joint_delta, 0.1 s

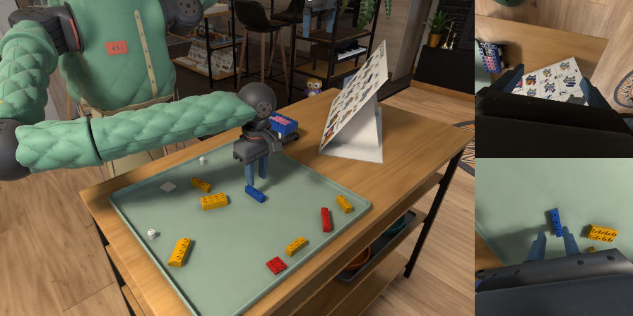R joints 78 21 -83 97 -101 93 70, 744 81 65, 0 1 -100, 10 -100 -1, 32. L joints 31 123 -32 128 115 -76 17, 438 600 300, 0 0 -100, 0 100 0, 110. Torso joints 612. Base. Camera 1260 -322 558, -69 46 -55, 57 82 -3

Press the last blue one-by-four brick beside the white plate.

R497505498498496497494500 B500500500
